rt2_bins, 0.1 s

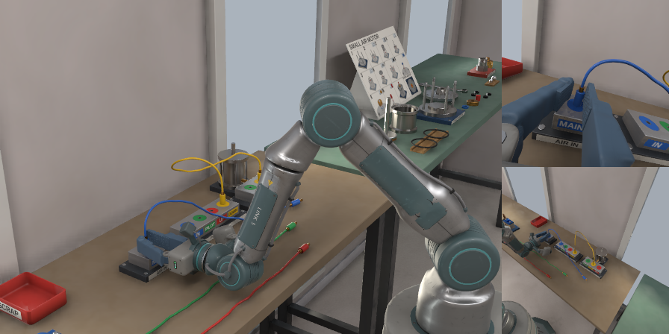R 701 18 925, 93 -36 -2, -36 -93 0, 21. Camera 169 1268 1664, 21 -90 -39, -97 -23 0

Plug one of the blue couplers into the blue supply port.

0 119 128 137 133 127 127 196
